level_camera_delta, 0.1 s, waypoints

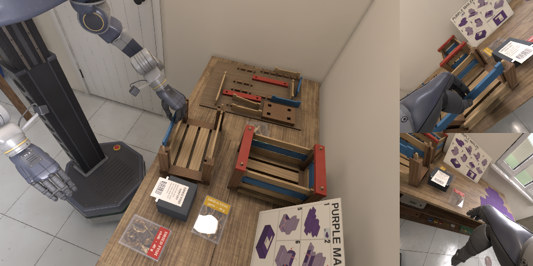R -377 633 306, 0 100 0, 82 0 -57, 96, tips 15 -12 123, 21 106 124, 4 106 125, -13 107 122, -28 104 102. L -60 654 581, 1 100 -2, -91 2 42, 3, tips 15 -38 125, 21 -57 126, 4 -54 126, -13 -51 121, -27 -52 110. Base. Camera 826, 5 78 62, 100 -6 0

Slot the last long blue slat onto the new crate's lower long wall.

R500500500500500500500 L500534499500500500497t498482493i499511496m500504498r501503499l500499500 B501499501
